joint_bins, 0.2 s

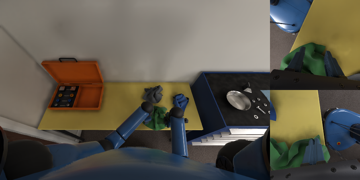R joints 6 -16 111 0 -95 -96, 336 -240 47, 0 0 -100, -100 0 0, 2. L joints -45 9 85 0 -94 -27, 371 -73 47, 0 0 -100, 95 32 0, 50. Torso joints 775. Base. Head 0 57. Camera 100 0 887, 54 0 -84, 0 -100 0

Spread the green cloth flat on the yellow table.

128 128 128 128 128 128 0 127 128 127 128 129 127 136 128 128 128 128 128 128
